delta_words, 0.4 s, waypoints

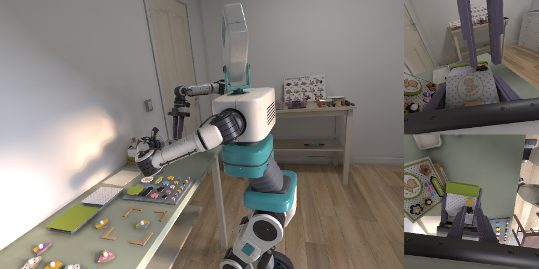R -190 369 1226, -21 94 -27, 80 0 -60, 26. L -199 434 1263, 56 35 75, 80 0 -60, 81. Base. Camera 1377, -4 29 96, 99 12 0

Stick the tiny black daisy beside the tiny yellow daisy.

R right 8 down 6 near 8 tipaway 0 L near 1 close 3 B500500500
